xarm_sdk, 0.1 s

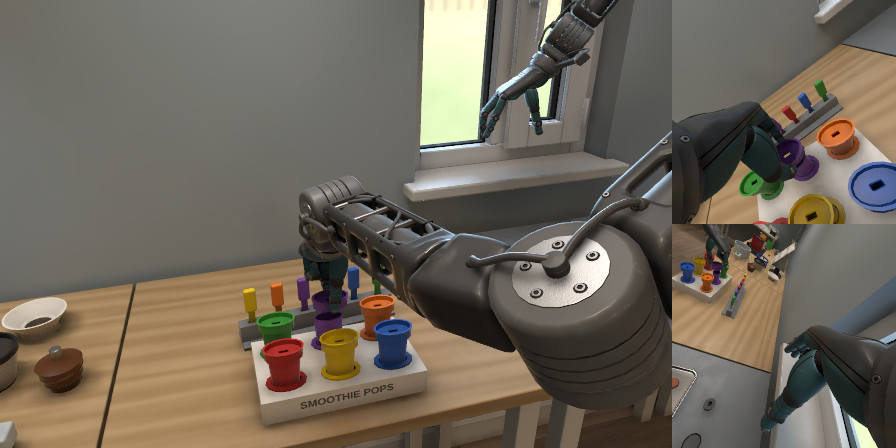R 355 -379 293, 0 0 -100, 91 42 0, 96, tips 15 -12 123, 21 106 124, 4 106 125, -13 107 122. L 553 171 133, 1 0 -100, -64 77 0, 20, tips 14 -22 124, 15 -69 125, 6 -45 62, -11 -43 56. Base. Camera 235 801 568, 40 -83 -40, -91 -42 -4
right.set_servo_cartesian([354.9, -379.3, 293.2, -179.9, -0.1, 114.7])
right.set_gripper_position(850)
right.move_thumb(14.9, -12.0, 123.1)
right.move_index(21.1, 105.7, 124.2)
right.move_middle(4.0, 106.3, 125.3)
right.move_ring(-12.5, 106.7, 121.6)
left.set_servo_cartesian([553.1, 170.9, 133.4, -179.8, 0.3, -140.3])
left.set_gripper_position(180)
left.move_thumb(14.5, -22.1, 124.4)
left.move_index(14.6, -69.4, 125.1)
left.move_middle(6.2, -45.4, 62.5)
left.move_ring(-10.7, -42.8, 55.7)
base.move(0.0, 0.0, 0.0)

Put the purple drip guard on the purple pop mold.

right.set_servo_cartesian([354.8, -379.3, 293.2, -179.9, -0.1, 114.7])
left.set_servo_cartesian([557.3, 174.2, 125.1, -179.7, 0.8, -140.7])
left.set_gripper_position(45)
left.move_thumb(15.1, -34.0, 122.3)
left.move_index(16.1, -58.6, 122.7)
left.move_middle(6.2, -45.5, 62.4)
left.move_ring(-10.8, -42.8, 55.6)
base.move(0.1, 0.0, 0.0)
